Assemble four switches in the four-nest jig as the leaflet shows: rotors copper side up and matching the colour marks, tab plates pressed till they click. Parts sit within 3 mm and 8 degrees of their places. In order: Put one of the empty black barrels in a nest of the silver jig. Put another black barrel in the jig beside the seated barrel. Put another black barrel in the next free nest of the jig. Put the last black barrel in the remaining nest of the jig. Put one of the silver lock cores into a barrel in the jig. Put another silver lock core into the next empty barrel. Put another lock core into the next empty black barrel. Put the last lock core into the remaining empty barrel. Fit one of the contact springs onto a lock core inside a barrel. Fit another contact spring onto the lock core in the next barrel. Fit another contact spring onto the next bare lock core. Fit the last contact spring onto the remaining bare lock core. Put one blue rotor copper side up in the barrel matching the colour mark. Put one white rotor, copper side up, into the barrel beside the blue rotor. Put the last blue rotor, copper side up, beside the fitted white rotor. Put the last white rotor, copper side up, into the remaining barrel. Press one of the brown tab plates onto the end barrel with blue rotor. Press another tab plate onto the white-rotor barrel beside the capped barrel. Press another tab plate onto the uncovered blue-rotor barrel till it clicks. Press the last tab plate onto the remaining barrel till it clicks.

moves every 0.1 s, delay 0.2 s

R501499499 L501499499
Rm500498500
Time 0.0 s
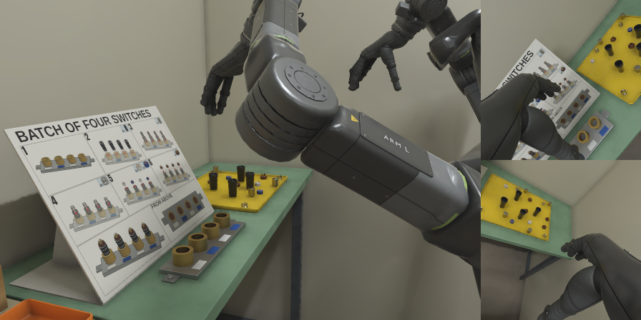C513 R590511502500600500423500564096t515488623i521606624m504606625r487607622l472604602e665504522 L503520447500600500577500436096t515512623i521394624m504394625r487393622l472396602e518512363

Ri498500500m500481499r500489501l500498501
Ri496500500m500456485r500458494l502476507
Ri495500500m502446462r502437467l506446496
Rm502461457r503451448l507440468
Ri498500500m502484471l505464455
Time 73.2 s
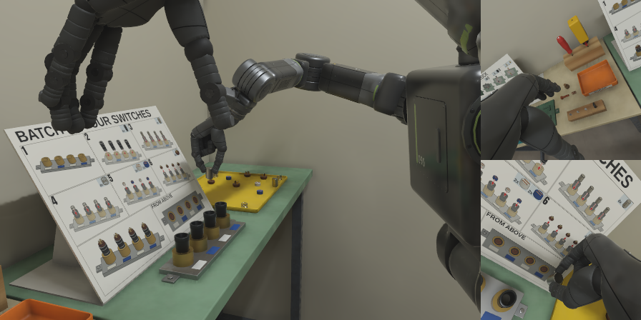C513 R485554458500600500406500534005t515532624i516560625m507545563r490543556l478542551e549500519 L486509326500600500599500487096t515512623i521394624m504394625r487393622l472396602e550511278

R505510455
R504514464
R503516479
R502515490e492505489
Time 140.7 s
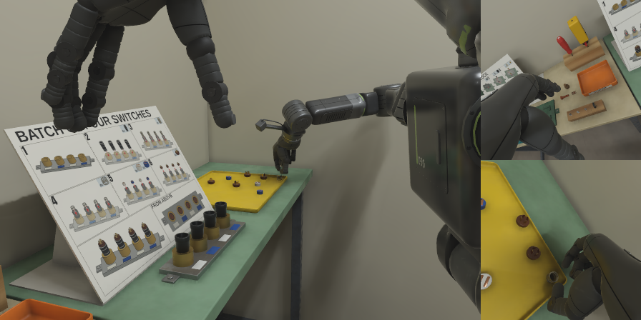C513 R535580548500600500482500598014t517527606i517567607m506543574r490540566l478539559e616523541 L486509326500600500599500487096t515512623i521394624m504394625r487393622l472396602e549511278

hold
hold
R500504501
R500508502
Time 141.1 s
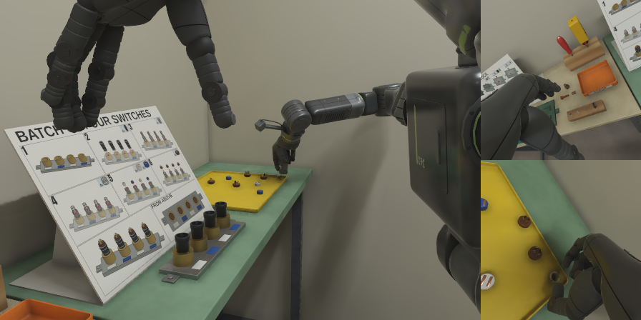C513 R534580547500600500482500598014t517527606i517567607m506543574r490540566l478539559e615523541 L486509326500600500599500487096t515512623i521394624m504394625r487393622l472396602e549511278

R500510502
R500509501
hold
hold
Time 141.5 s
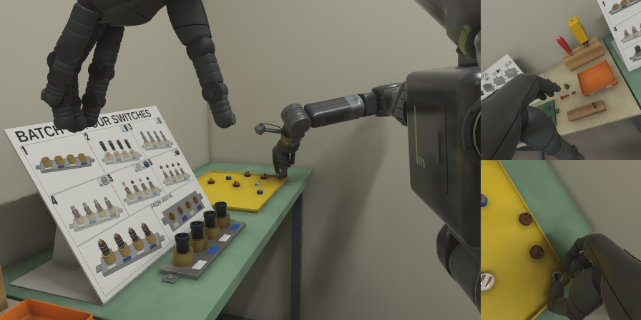C513 R534584548500600500482500598014t517527606i517567607m506543574r490540566l478539559e615523541 L486509327500600500599500487096t515512623i521394624m504394625r487393622l472396602e549511278

hold
Rt500503500i500498500
R500500500t501505500i501492500
Ri501490500
Rt500503500i500495500
Ri501497500
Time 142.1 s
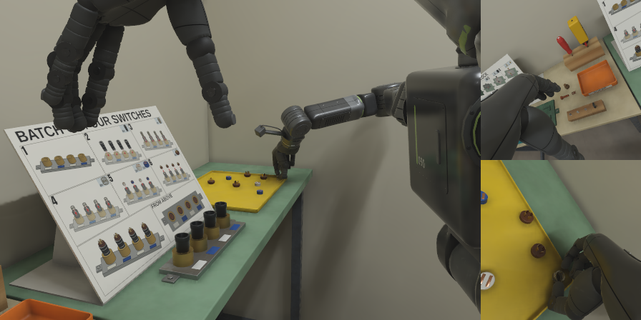C513 R534585548500600500482500598008t518530606i518563608m506543574r490540566l478539559e615523541 L486509326500600500599500487096t515512623i521394624m504394625r487393622l472396602e549511278

Rt500498499i500499499
Rt500500498i500496498m500500498r500500498l501500499
Ri500496498m500500497r500500497l501500497
R500498499t501503499i501495499m500500497r500500497
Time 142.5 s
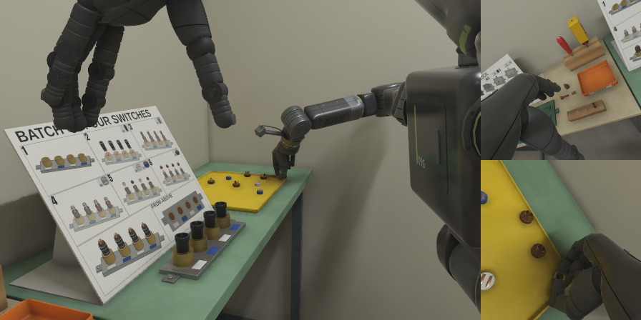C513 R534585548500600500482500598006t517531606i518559607m506543574r490540566l478539559e615523541 L486509326500600500599500487096t515512623i521394624m504394625r487393622l472396602e549511278

R500493499m500500497r500500497l500500497
R500486499t500504499i501495498m500500497r500500497
R499476497500499500500m500500497r500500497l501501498
R497467492500498500500m500500497r500500497l501501498
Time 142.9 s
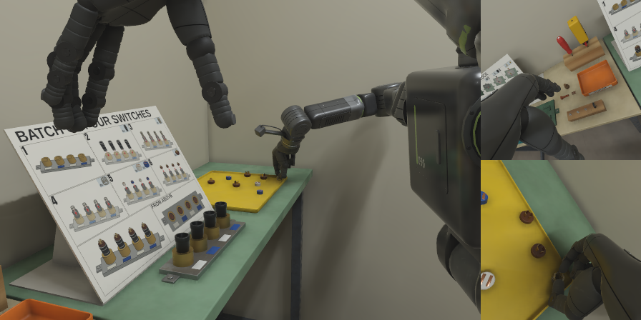C513 R534583548500600500482500598005t518531606i519558608m506543570r490540562l479539556e615523541 L486509326500600500599500487096t515512623i521394624m504394625r487393622l472396602e549511278

R492462480500497500500
R487462467500495500500m500500497r500501497l500500498
R483470455500494499500
R480480449500494499500
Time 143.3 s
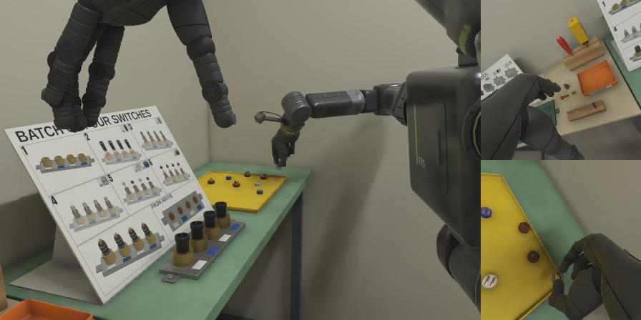C513 R532571543499600500479500598004t518532607i518558608m506544566r490540559l479540553e612521542 L486509327500600500599500487096t515512623i521394624m504394625r487393622l472396602e549511278

R478489446500494500500m500501498r499501499l500501499
R478495445500494500500e450480496
R479498444500493500500e447480492
R479498444500492500500r500501499l500501499e446479488
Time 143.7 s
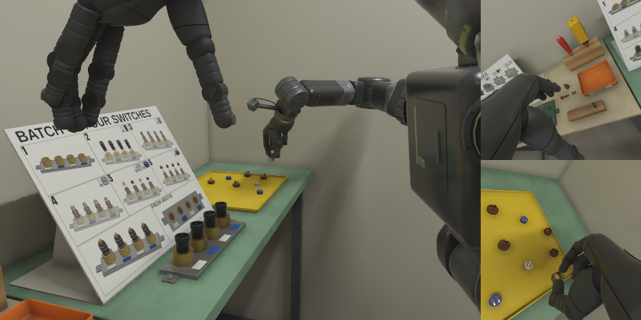C513 R524564523499600500471500596005t518532607i518559608m506544563r490542557l479541552e595515542 L486509326500600500599500487096t515512623i521394624m504394625r487393622l472396602e549511278

R479499445500492500500e446483483
R478499444499492500500e446483479
R478500444499493500500
R479499444499492500500
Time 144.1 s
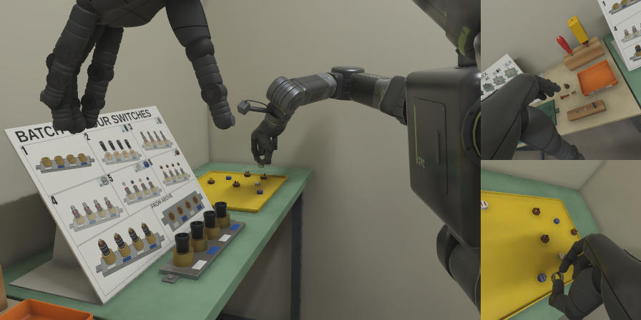C513 R515563501499600501461499592005t518532607i518559608m506545563r490542556l478542551e573507536 L486509326500600500599500487096t515512623i521394624m504394625r487393622l472396602e549511278

R479499444500492500500
R479499444499492500500e453486462
R479499445499492500500e458480458
R479498445499492500500e462482456
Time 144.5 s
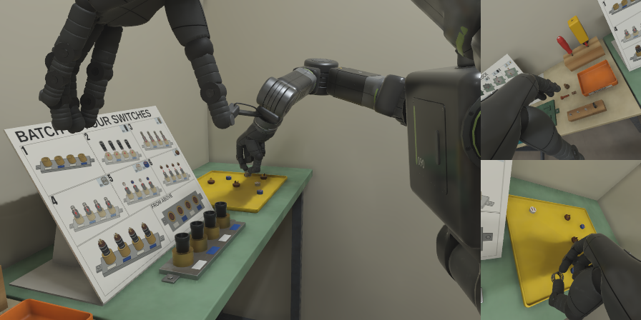C513 R506563479500600501452499588005t518532607i518559608m506545563r490543556l478542551e552503523 L486509326500600500599500487096t515512623i521394624m504394625r487393622l472396602e549511278

R479498445500492500500
R480499446500493500500
R479499446499493501500
R480499446499493501500e474502453
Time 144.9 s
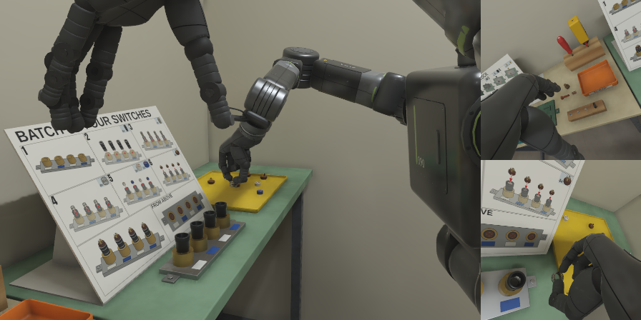C513 R497563456500600501443500582005t518532607i518559608m506545563r490543556l478542551e538498505 L486509326500600500599500487096t515512623i521394624m504394625r487393622l472396602e549511278

R480499445499493501500e477501450
R480500445500493501500e480502449
R479501445500494500500e483504448
R480502448499495500500e487505451
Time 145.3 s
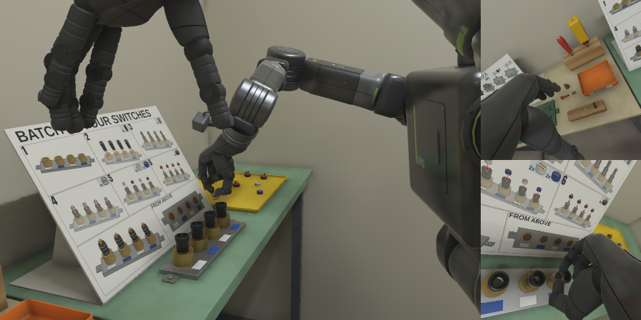C513 R488563434500600500436500576005t518532607i518559608m506545563r490543556l478542551e528499486 L486509326500600500599500487096t515512623i521394624m504394625r487393622l472396602e550511278

R483503454499496501500
R486506462499496501500
R490507474
R494508484e496514482
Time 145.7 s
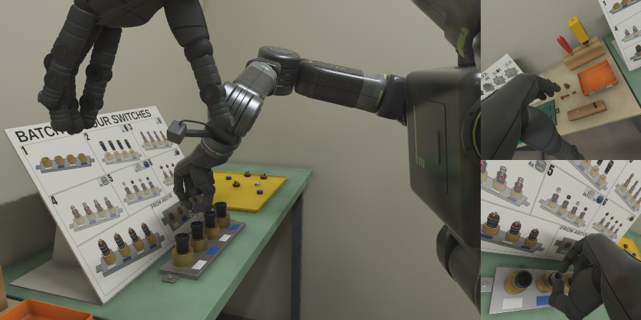C513 R480565414500600500430500572005t518532607i518559608m506545563r490543556l478542551e523502468 L486509326500600500599500487096t515512623i521394624m504394625r487393622l472396602e549511278

R498506493500499501500
hold
hold
hold
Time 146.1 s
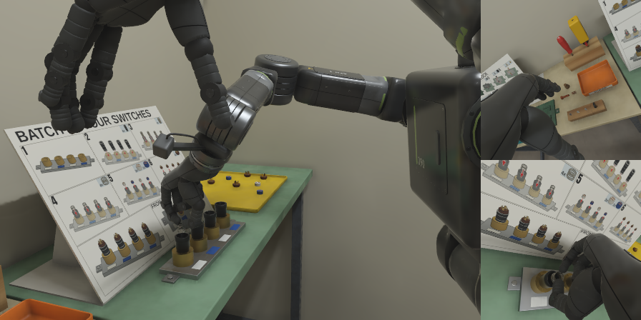C513 R477568408500600500429500570005t518532607i518559608m506545563r490543556l478542551e522505464 L486509326500600500599500487096t515512623i521394624m504394625r487393622l472396602e549511278

hold
hold
R502499502
hold
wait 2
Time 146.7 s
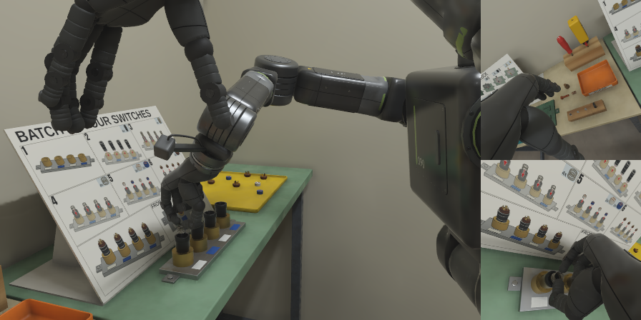C513 R478568408500600500429500570005t518532607i518559608m506545563r490543556l478542551e522505464 L486509326500600500599500487096t515512623i521394624m504394625r487393622l472396602e549511278

Rt499503497r500501500
R500501502
R500503502
R500504502
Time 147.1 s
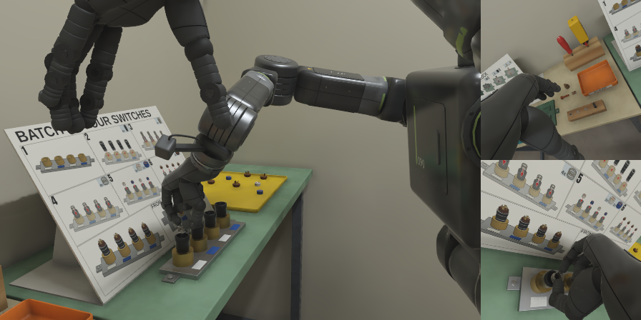C513 R477568408500600500429500570005t518532607i518559608m506545563r490543556l478542551e522505464 L486509326500600500599500487096t515512623i521394624m504394625r487393622l472396602e549511278

R501504502
R501504501
R501504501
R501504501
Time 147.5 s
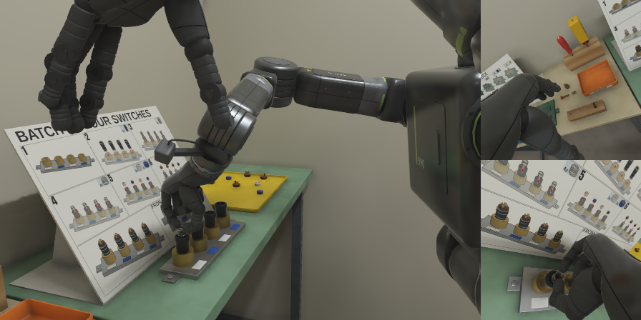C513 R477570409500600500429500570005t518532607i518559608m506545563r490543556l478542551e522507464 L486509326500600500599500487096t515512623i521394624m504394625r487393622l472396602e549511278

R501504501
hold
hold
hold
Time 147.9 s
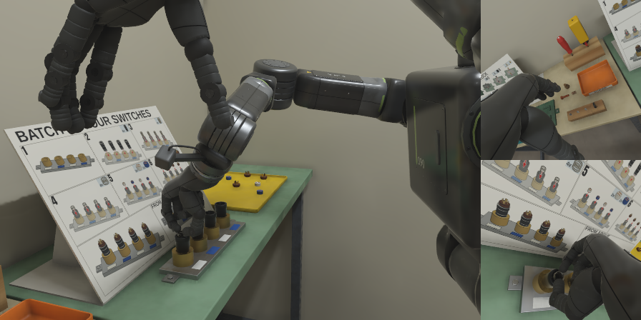C513 R477572409500600500429500570005t518532607i518559608m506545563r490543556l478542551e522508464 L486509326500600500599500487096t515512623i521394624m504394625r487393622l472396602e549511278

Rt499502499i500496498
Rt500501499i500498499
Rt500499500i500501500
Rt500498500
Rt500497500i500502500
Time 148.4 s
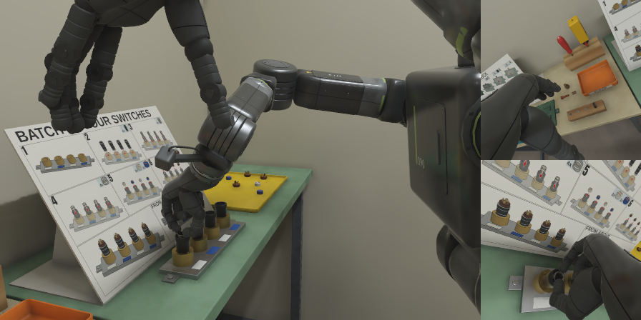C513 R477572409500600500429500570005t517532607i518559609m506545563r490543556l478542551e522508464 L486509326500600500599500487096t515512623i521394624m504394625r487393622l472396602e549511278

Rt500494501i499508499m500499504r500498503l500499503
Rt500496500m500498507r500499503
Rm500499507r500498506l501498506
R501498501t500500499i500501500m500500506r500499504l500499503
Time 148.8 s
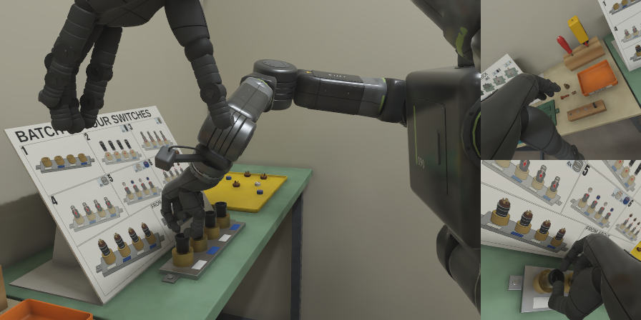C513 R477572409500600500429500570012t517527607i518564608m506544565r490542558l478541552e522508464 L486509326500600500599500487096t515512623i521394624m504394625r487393622l472396602e549511278

R501492503m500501504l500500503
R502484506500499500500m500501503r500500502l500500502
R505481517500498500500
R507481529500497500500m500500501r500500502
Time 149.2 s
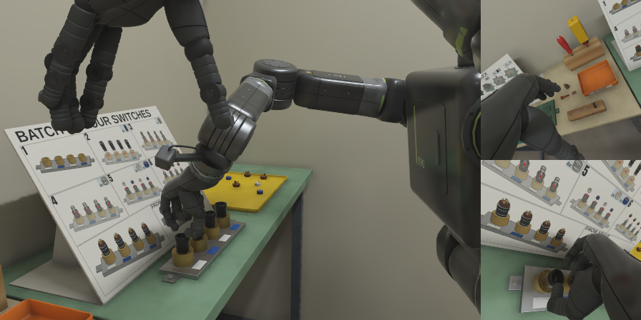C513 R477570409500600500429500570014t518526606i517567608m506543573r490541562l478540557e522506465 L486509326500600500599500487096t515512623i521394624m504394625r487393622l472396602e549511278

R510485544500495500500r500500502l500500501e510487547
R512489553500493500500e515487556
R513494558500492500500e520490560
R513497559500492500500l501499501
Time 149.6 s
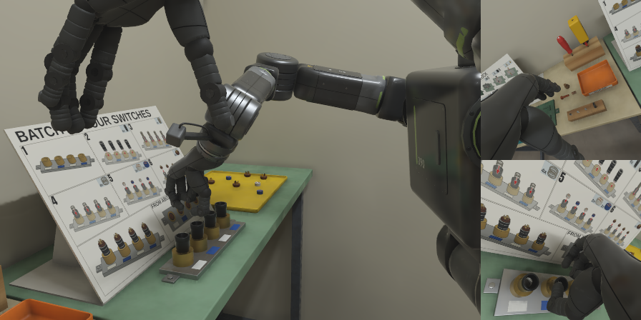C513 R480564422499600500425499566014t517526606i517567608m506544574r490541565l478540558e526501482 L486509326500600500599500487096t515512623i521394624m504394625r487393622l472396602e549511278

R513498560500492499500r500499501
R513499560500491499500
R511499560500490500500e539503555
R510499560500490500500e544503552
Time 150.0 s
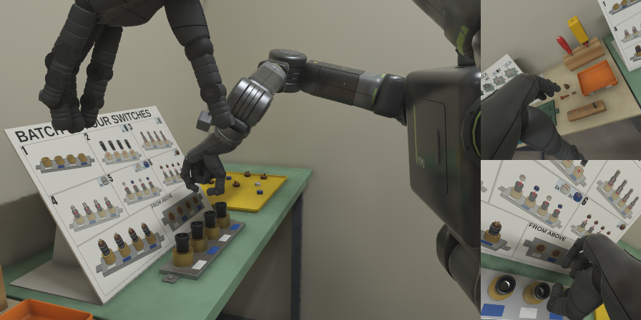C513 R485563445500600500418500557014t517526606i517567608m506544574r490540566l479539560e538501506 L486509326500600500599500487096t515512623i521394624m504394625r487393622l472396602e549511278

R510499560500490500500e548505548
R510499560500490500500
R508499560500490500500
R507499560500490500500
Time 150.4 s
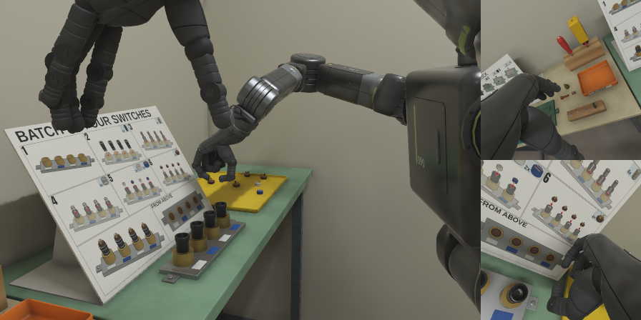C513 R489563469500600500411500545014t517526606i517567608m506544574r490540566l479539560e557503526 L486509326500600500599500487096t515512623i521394624m504394625r487393622l472396602e550511278

R505499561500490500500
R505499560500490500500
R504499560500490500500e545511517
R504499560501490500500e540509512
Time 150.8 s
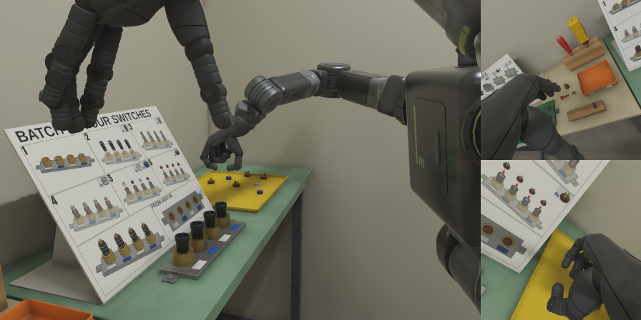C513 R492563493500600500405500532014t517526606i517567608m506544574r490540566l479539560e578510538 L486509326500600500599500487096t515512623i521394624m504394625r487393622l472396602e550511278

R502499561501490501500
R502500560500490501500
R501502561500490500500
R501504559500491500500
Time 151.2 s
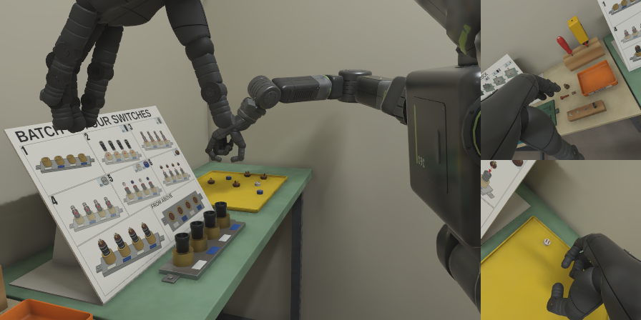C513 R493563517500600500402500519014t517526606i517567608m506544574r490540566l479539560e592514541 L486509326500600500599500487096t515512623i521394624m504394625r487393622l472396602e550511278

R500511558501492500500
R501519554501492500500
R501528544501493500500
R501534532500495501500
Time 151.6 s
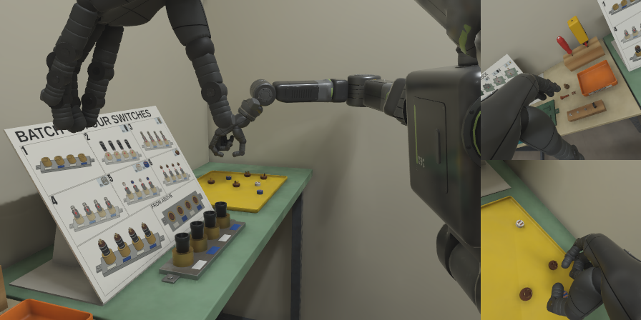C513 R493566540500600500400500507014t517526606i517567608m506544574r490540566l479539560e595516542 L486509326500600500599500487096t515512623i521394624m504394625r487393622l472396602e550511278

R501531517501497501500
R501524507501498500500
R500512501
hold
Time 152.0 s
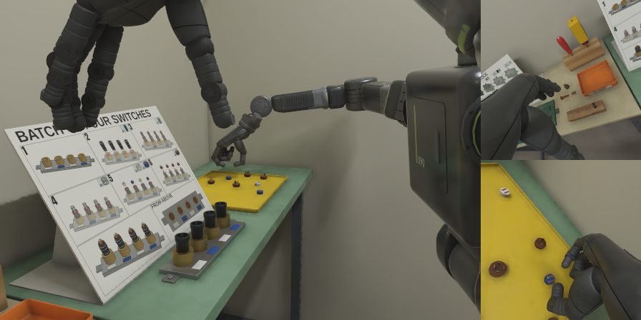C513 R494579552500600500400500501014t517526606i517567608m506544574r490540566l479539560e594518542 L486509327500600500599500487096t515512623i521394624m504394625r487393622l472396602e550511278

hold
hold
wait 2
R500499498
Re500496500
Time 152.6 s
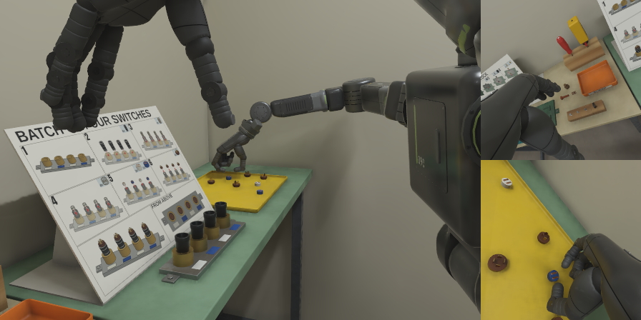C513 R494581552500600500400500500014t517526606i517567608m506544574r490540566l479539560e593519542 L486509327500600500599500487096t515512623i521394624m504394625r487393622l472396602e550511278

hold
hold
hold
R499503500
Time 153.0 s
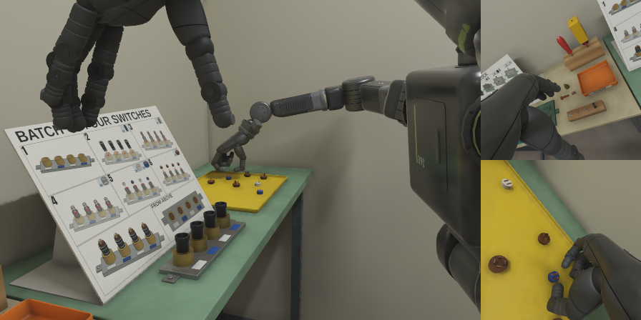C513 R493581551500600500400500500014t517526606i517567608m506544574r490540566l479539560e593518542 L486509327500600500599500487096t515512623i521394624m504394625r487393622l472396602e550511278

R498507499
R498510499
R499509499
R500505500
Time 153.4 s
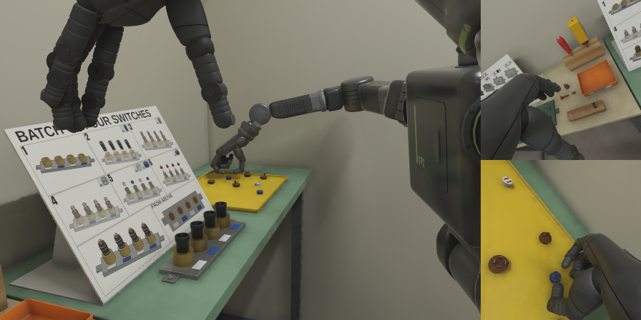C513 R493584551500600500400500500014t517526606i517567608m506544574r490540566l479539560e592518542 L486509327500600500599500487096t515512623i521394624m504394625r487393622l472396602e550511278

hold
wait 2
Rt500506500i500495500
Rt500510500i501490500
Rt500502499i500498499m500500499r500500499l500500499
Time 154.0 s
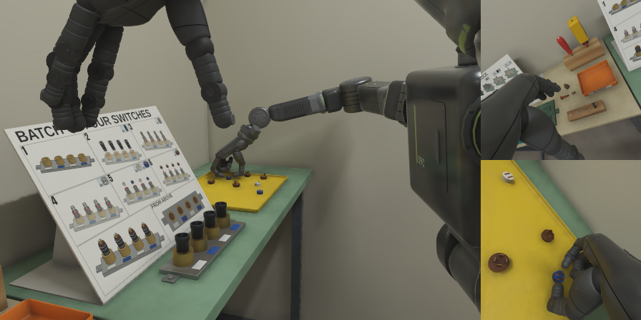C513 R493585551500600500400500500014t517527606i517567608m506544574r490540566l479539560e591518541 L486509327500600500599500487096t515512623i521394624m504394625r487393622l472396602e550511278

Rt500498500i500499500m500500501r500501500l500501500
Rt500497499i500498499m499500500
Rt500501499i501495499m500500498r500500498l500500498
Rt500501500i500498500m500501500r500499500l500499500
